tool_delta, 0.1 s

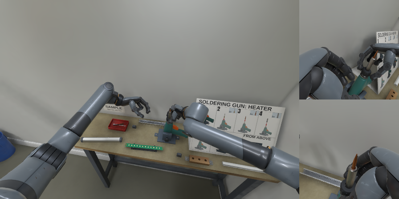R 108 541 499, -45 89 8, 20 1 98, 32, tips 16 22 123, 26 72 125, 6 71 125, -13 40 65. L -27 503 505, 63 57 -52, -64 1 -77, 28, tips 17 -25 124, 25 -69 125, 6 -69 125, -13 -40 66. Base. Camera 708, 0 63 78, 100 0 0

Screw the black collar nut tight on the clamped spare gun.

R499502499511501479497t500502500i500497500m500497500r500500501 L500500500500500500499t500500500i500500500m500500500r500500500 B500500500
